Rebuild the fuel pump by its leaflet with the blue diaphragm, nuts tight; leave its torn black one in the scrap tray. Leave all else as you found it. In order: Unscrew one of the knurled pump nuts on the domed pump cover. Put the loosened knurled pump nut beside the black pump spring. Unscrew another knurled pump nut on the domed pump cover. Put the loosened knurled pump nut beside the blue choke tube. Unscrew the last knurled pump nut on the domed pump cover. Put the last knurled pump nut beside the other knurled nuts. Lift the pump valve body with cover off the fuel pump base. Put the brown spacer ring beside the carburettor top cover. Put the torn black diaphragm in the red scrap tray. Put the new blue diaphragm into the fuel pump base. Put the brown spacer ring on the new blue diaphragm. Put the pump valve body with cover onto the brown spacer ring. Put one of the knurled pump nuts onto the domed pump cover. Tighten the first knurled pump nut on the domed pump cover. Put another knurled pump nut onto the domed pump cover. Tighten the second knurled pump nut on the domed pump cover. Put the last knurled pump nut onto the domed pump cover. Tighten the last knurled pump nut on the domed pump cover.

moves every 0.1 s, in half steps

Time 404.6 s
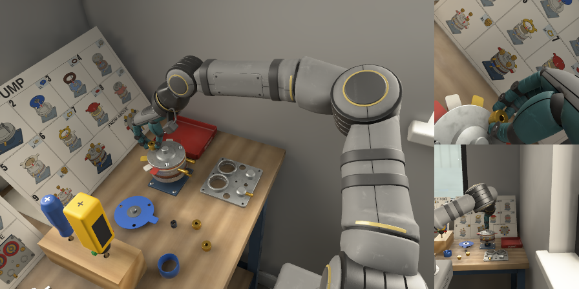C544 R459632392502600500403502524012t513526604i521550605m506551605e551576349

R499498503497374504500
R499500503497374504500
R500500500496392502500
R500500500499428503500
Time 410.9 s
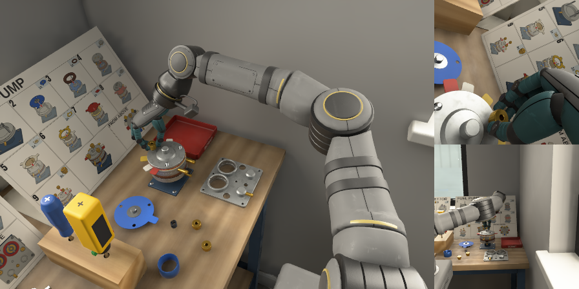C544 R459632392501600501404501473011t514527604i520551606m505551605e544588353

R498498501499428503500
hold
R499498498
hold
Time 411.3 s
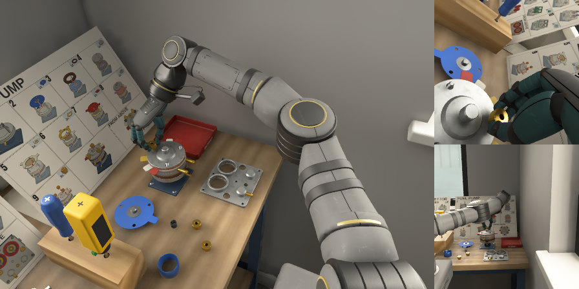C544 R459632392500600500417500444011t513527604i520552606m505551605e533591353

Rt498513496m501496498
Rt498511497i499493498
hold
Rt499506498i500496499m500498499
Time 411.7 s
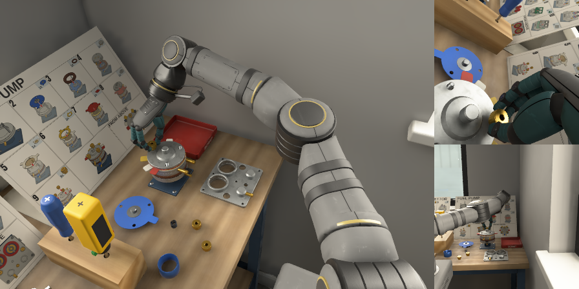C544 R459632392500600500417500444012t512526605i520551606m506552605e533591353

R498498501500504500500t500501500i499500500m499499500
R498498501500514500500t501500500i500501500m499500500e522504500
R500498500500532500500t500499500i500502500m499501500
R500498500500558500500t500499500i500502500m500502500
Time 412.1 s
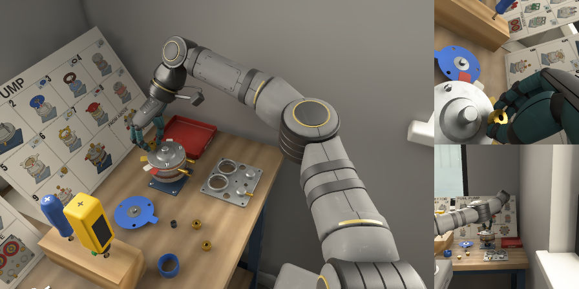C544 R459632392500600500414500450016t513524605i520553606m505552605e536591353

R500498500500594500500t500498500i500503500m500503500
R500498500500624500500t500498499e601428479
R501498497498640501500i500503500m500502500
R500500496499646503500i500501500
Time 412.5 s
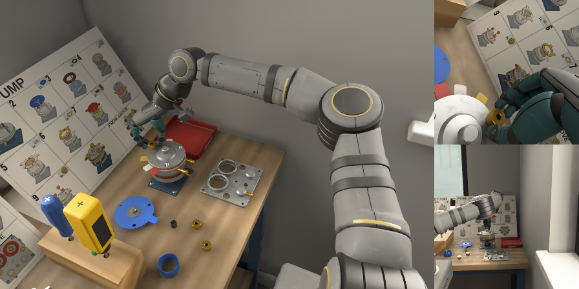C544 R459631392502600501400502507020t513523604i520556606m505555605e550582351

R500504496499644503500
R500504496501644502500e417348409
R502500499501646502500
R502494504503648501500
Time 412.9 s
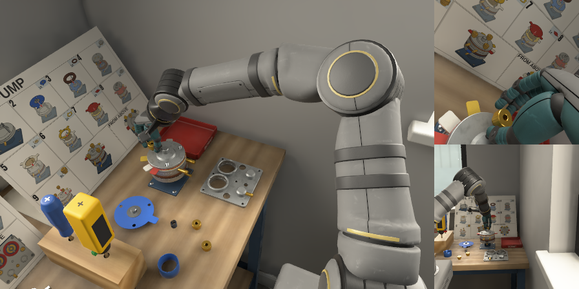C544 R459633391501600498436502577021t512522604i520556606m505556605e541558338

R501492506504650500500e386474457
R498490505506652499500e390512484
R497492504505652497500e391544503
R498496501503652496500e388568511
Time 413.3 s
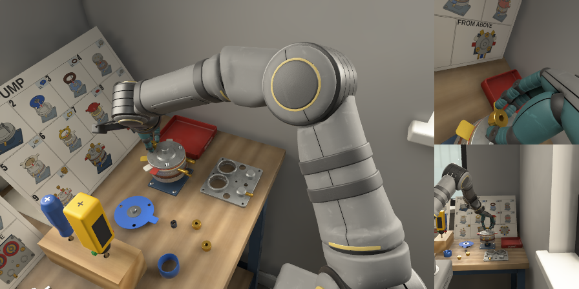C544 R459632392499600499514501599021t512522604i520556606m505556605e524556333

R499498498502650495500
R500500496502632495500
R499502494500590496500t500501501
hold
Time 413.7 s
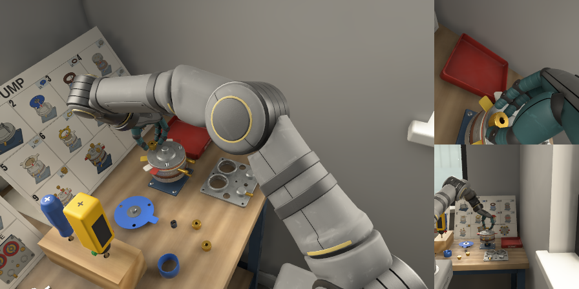C544 R459632392499600500577501564022t512522604i520556606m505556605e507569335

R500500496
hold
hold
Rt500503500i500496500m500498500
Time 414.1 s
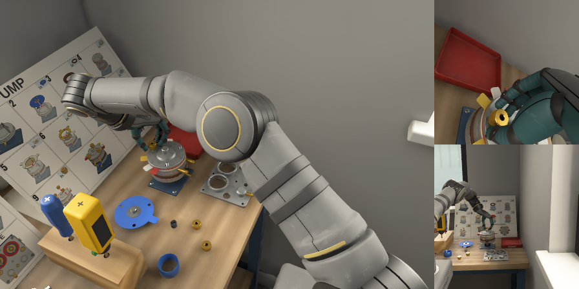C544 R459632392500600500581500558021t512523605i520556606m505556605e506571335

Rt500507500i500493500m500495500
Ri500493499
Rt500503499i500492499m500495500
Rt501505498i499496499m500499499
Rt501512496i498494498m500496498
Rt502518494i498492497m500494497
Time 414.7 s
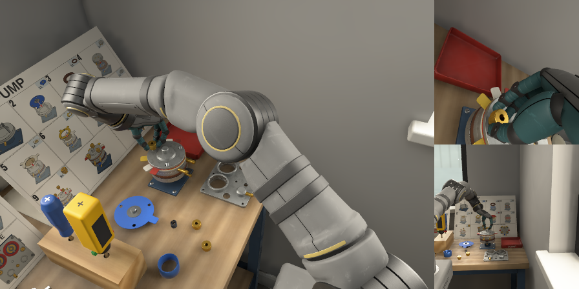C544 R459632392500600500581500558012t512527605i520551606m505552605e506571335

Rt502519494i498490497m500493497
R501498502500498500500
R501498502500470500500i498490496
R501498502500432500500e555442498
R501498502501400502500
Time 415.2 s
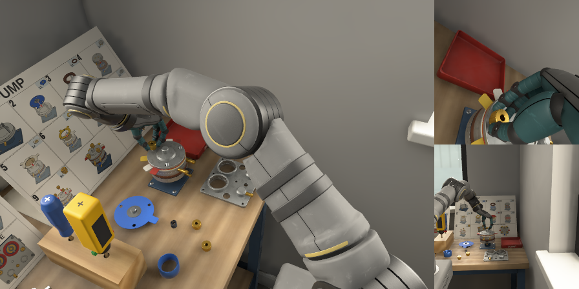C544 R459632392500600500573500568011t512527605i520550606m505551605e508568335

R501498502501382502500
R500498500501378502500e593430487
R500498500500376500500
R500498500498376501500
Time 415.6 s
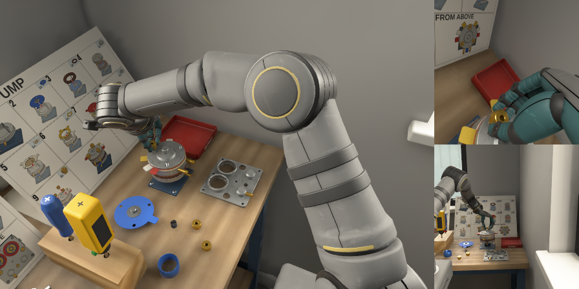C544 R459632392500600500516500599011t512527605i520550605m505551605e523556333

R500498500498374501500
R500498500499374503500e594500520
R500498500499374503500
R498498501500376504500
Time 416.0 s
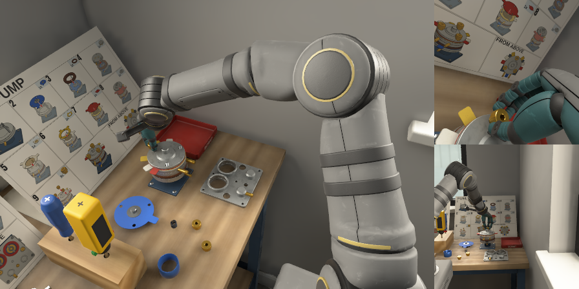C544 R459632392502600499449502586011t512527605i521551606m505551605e537555335

R498496501500376504500e604606579
R499496503501376506500
R499496503500374504500
R499496503500374504500
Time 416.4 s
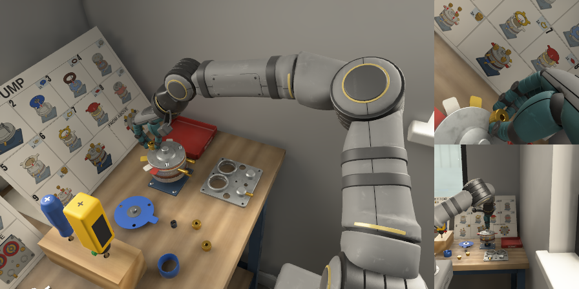C544 R459632392502600500406502534011t512527605i520550605m505551605e551572347

R498498501500374504500
R498498501497374504500
R498498501497378504500
R497500499497406504500
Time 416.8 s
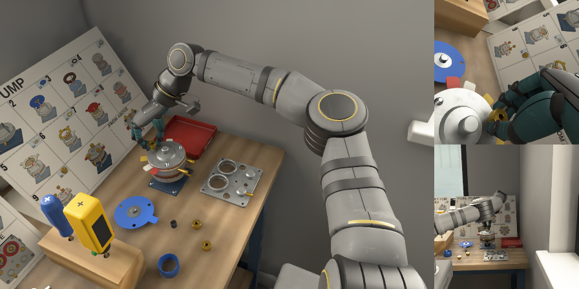C544 R459632392501600501406501466011t514527605i521551606m505551605e542588353

R499500498499444503500
R499500498498476501500
R499498498
hold
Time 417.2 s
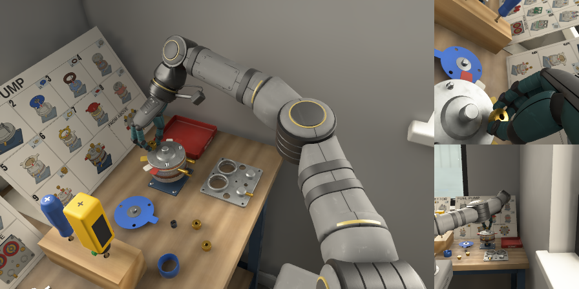C544 R459632392500600500417500444011t514527605i521551606m505551605e533591353

hold
R499498498500504500500t500511496i499494498m500496498
R499498498500510500500t500502500i500499500m500499500
R499498498500524500500t500499500i500501500m500501500e536502505
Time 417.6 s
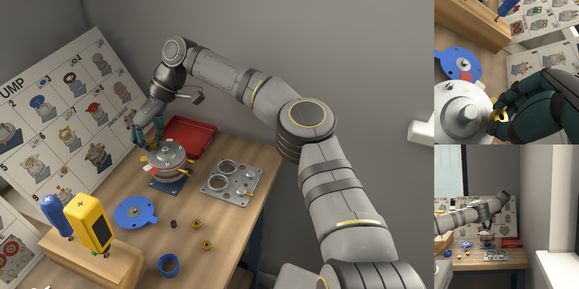C544 R459632392500600500416500446012t514526605i521551606m505551605e534591353

R499498498500544500500t500499500i500502500m500502500
R500498500500580500500t500499500i500502500m500502500
R500498500502612499500t500499500i500503500m500503500
R500498500500636500500t500496499i500504500m500503500
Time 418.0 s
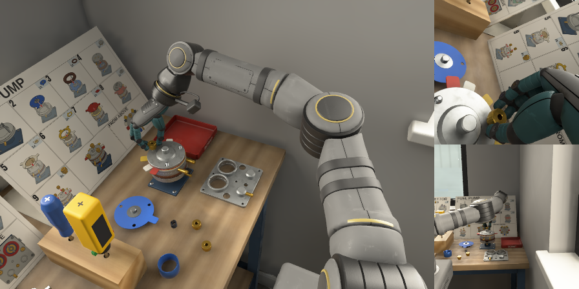C544 R459631392501600501402501479017t513524605i521554606m505554605e545587353

R501500497500644500500t500497499i499503500e545364445
R500502496498646501500t500499499
R500504496499644503500
R501502497501646502500e395366406
